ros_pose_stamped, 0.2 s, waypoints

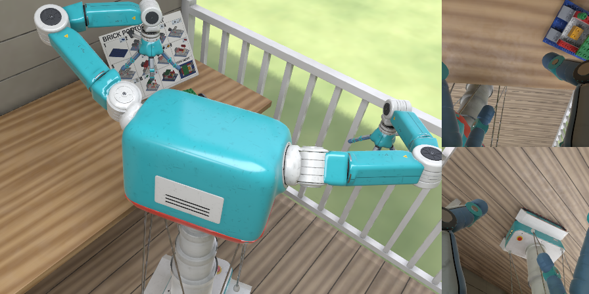R 439 -493 130, 0 1 -100, -95 31 0, 75, tips 0 -44 123, 96 0 108, 0 44 123, -96 0 109. L 331 328 301, 0 0 -100, 87 49 0, 73, tips 0 43 123, 94 0 111, 0 -43 123, -93 0 111. Base. Camera -795 -236 1134, 71 18 -68, 33 -94 10
right_pose: {position: {x: 0.4388, y: -0.4933, z: 0.1300}, orientation: {x: -0.589, y: 0.808, z: 0.004, w: 0.001}}
right_gripper: {position: 0.0749}
right_thumb: {thumb_x: 0.0000, thumb_y: -0.0440, thumb_z: 0.1230}
right_index: {index_x: 0.0964, index_y: 0.0000, index_z: 0.1085}
right_middle: {middle_x: 0.0000, middle_y: 0.0443, middle_z: 0.1232}
right_ring: {ring_x: -0.0961, ring_y: 0.0000, ring_z: 0.1085}
left_pose: {position: {x: 0.3311, y: 0.3282, z: 0.3010}, orientation: {x: 0.505, y: 0.863, z: 0.000, w: 0.002}}
left_gripper: {position: 0.0730}
left_thumb: {thumb_x: 0.0000, thumb_y: 0.0434, thumb_z: 0.1232}
left_index: {index_x: 0.0938, index_y: 0.0000, index_z: 0.1107}
left_middle: {middle_x: 0.0000, middle_y: -0.0430, middle_z: 0.1233}
left_ring: {ring_x: -0.0931, ring_y: 0.0000, ring_z: 0.1113}
base: {forward: 0.0000, left: 0.0000, turn_left: 0.000}

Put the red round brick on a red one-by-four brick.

right_pose: {position: {x: 0.4388, y: -0.4933, z: 0.1300}, orientation: {x: -0.591, y: 0.807, z: 0.002, w: -0.001}}
right_gripper: {position: 0.0750}
right_thumb: {thumb_x: 0.0000, thumb_y: -0.0443, thumb_z: 0.1230}
right_index: {index_x: 0.0964, index_y: 0.0000, index_z: 0.1086}
right_middle: {middle_x: 0.0000, middle_y: 0.0446, middle_z: 0.1235}
right_ring: {ring_x: -0.0953, ring_y: 0.0000, ring_z: 0.1088}
left_pose: {position: {x: 0.3311, y: 0.3282, z: 0.3010}, orientation: {x: 0.505, y: 0.863, z: 0.002, w: -0.003}}
left_gripper: {position: 0.0728}
left_thumb: {thumb_x: 0.0000, thumb_y: 0.0428, thumb_z: 0.1228}
left_index: {index_x: 0.0968, index_y: 0.0000, index_z: 0.1078}
left_middle: {middle_x: 0.0000, middle_y: -0.0426, middle_z: 0.1226}
left_ring: {ring_x: -0.0954, ring_y: 0.0000, ring_z: 0.1090}
base: {forward: 0.0129, left: 0.0056, turn_left: -0.155}
